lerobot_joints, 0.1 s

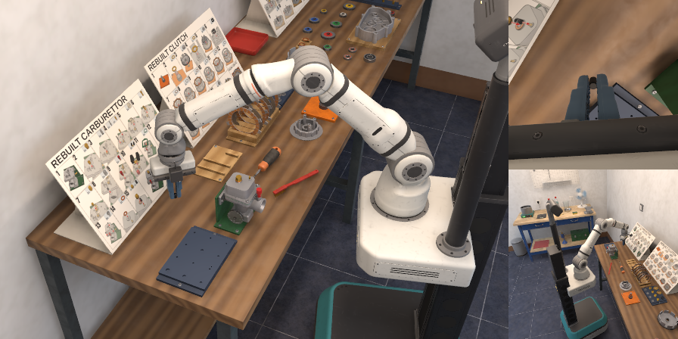R joints -13 40 79 0 60 75, 675 140 949, 2 0 -100, -88 -47 -2, 8. Torso joints 464. Base. Camera 287 1340 2119, 11 -75 -66, -99 -14 0
{"j1.pos": -12.8, "j2.pos": 39.6, "j3.pos": 79.2, "j4.pos": -0.1, "j5.pos": 60.1, "j6.pos": 75.0, "grip.pos": 7, "t1.pos": 464.3, "forward.pos": 0.0, "left.pos": 0.0, "turn_left.pos": 0.0}

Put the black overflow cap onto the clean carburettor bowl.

{"j1.pos": -13.1, "j2.pos": 31.9, "j3.pos": 87.2, "j4.pos": 0.1, "j5.pos": 60.4, "j6.pos": 66.8, "grip.pos": 0, "t1.pos": 464.2, "forward.pos": -0.1, "left.pos": 0.0, "turn_left.pos": 0.0}
